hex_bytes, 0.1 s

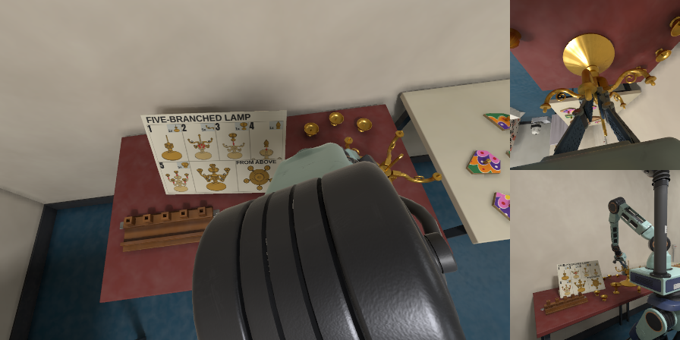R 291 621 268, 59 76 28, -43 0 90, 11. Base. Camera 814, -4 90 43, 100 4 0

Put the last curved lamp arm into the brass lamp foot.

81B80081F800800800FFF800800800
